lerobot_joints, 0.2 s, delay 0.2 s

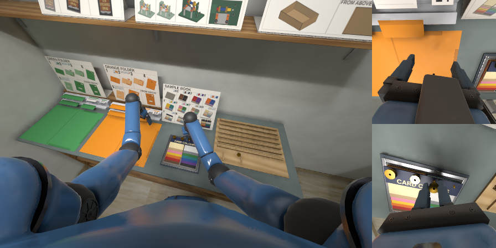R joints -26 24 78 0 -102 -168, 529 5 70, 0 0 -100, 25 -97 0, 23. L joints 13 34 68 2 -98 -34, 635 339 112, 8 -1 -100, -36 -93 -2, 94. Torso joints 756. Base. Camera 103 4 833, 58 3 -81, 6 -100 0
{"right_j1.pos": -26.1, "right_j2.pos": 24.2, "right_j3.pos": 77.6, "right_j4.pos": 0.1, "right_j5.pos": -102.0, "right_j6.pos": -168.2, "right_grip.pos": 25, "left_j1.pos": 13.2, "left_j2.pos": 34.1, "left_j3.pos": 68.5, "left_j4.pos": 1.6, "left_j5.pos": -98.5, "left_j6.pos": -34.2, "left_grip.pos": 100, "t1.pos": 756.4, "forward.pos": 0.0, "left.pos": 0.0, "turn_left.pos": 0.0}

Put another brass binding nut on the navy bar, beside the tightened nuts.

{"right_j1.pos": -26.1, "right_j2.pos": 24.0, "right_j3.pos": 74.8, "right_j4.pos": 0.1, "right_j5.pos": -98.8, "right_j6.pos": -168.2, "right_grip.pos": 12, "left_j1.pos": 13.1, "left_j2.pos": 34.1, "left_j3.pos": 68.6, "left_j4.pos": 1.6, "left_j5.pos": -98.5, "left_j6.pos": -34.2, "left_grip.pos": 100, "t1.pos": 756.5, "forward.pos": 0.0, "left.pos": 0.1, "turn_left.pos": 0.0}
